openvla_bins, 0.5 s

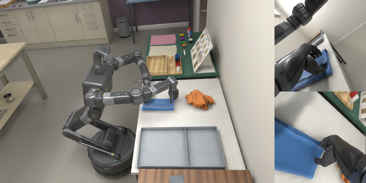R 285 72 1932, 6 94 35, 24 -35 91, 44, tips 15 17 124, 21 76 126, 4 76 125, -12 77 122, -28 78 109. L 69 82 1963, 7 99 14, 14 -15 98, 43, tips 15 -19 124, 21 -77 125, 4 -77 125, -12 -77 122, -28 -79 110. Base. Camera 1305, -13 -78 -61

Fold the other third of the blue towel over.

128 127 128 128 128 128 119 128 128 128 128 128 128 128 128 128 128 128 128 128 128 128 128 125 128 128 128 128 131 128 129 129 128 128 128 128 128 128 128 128 128 128 128 128 128 128 128
